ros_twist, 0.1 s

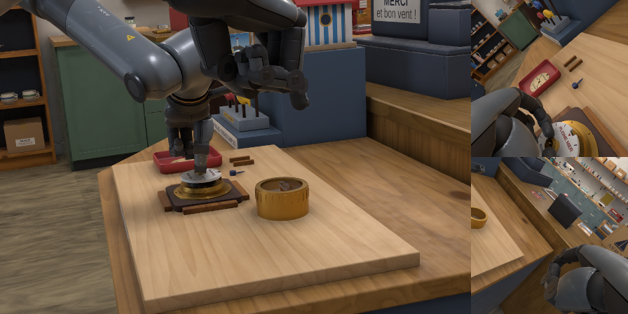R 516 -193 1085, 8 3 -100, 92 37 9, 0, tips 35 77 95, 30 110 120, 6 40 65, -13 38 60. L 546 286 906, -2 0 -100, -1 -100 0, 4, tips 17 -32 107, 25 -60 109, 6 -44 74, -13 -40 66. Camera 383 -698 1195, 22 94 -26, 97 -24 -7

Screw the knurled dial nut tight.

right_twist: {linear: {x: 0.000, y: -0.001, z: 0.000}, angular: {x: 0.00, y: 0.00, z: 0.00}}
right_gripper: {position: 0.000}
right_thumb: {thumb_x: 0.000, thumb_y: 0.000, thumb_z: 0.000}
right_index: {index_x: 0.000, index_y: 0.000, index_z: 0.000}
right_middle: {middle_x: 0.000, middle_y: 0.000, middle_z: 0.000}
right_ring: {ring_x: 0.000, ring_y: 0.000, ring_z: 0.000}
left_twist: {linear: {x: 0.009, y: 0.003, z: -0.004}, angular: {x: -0.04, y: 0.00, z: -1.94}}
left_gripper: {position: 0.000}
left_thumb: {thumb_x: 0.005, thumb_y: -0.016, thumb_z: -0.002}
left_index: {index_x: -0.001, index_y: 0.009, index_z: 0.000}
left_middle: {middle_x: 0.000, middle_y: 0.000, middle_z: -0.013}
left_ring: {ring_x: 0.000, ring_y: 0.000, ring_z: -0.013}
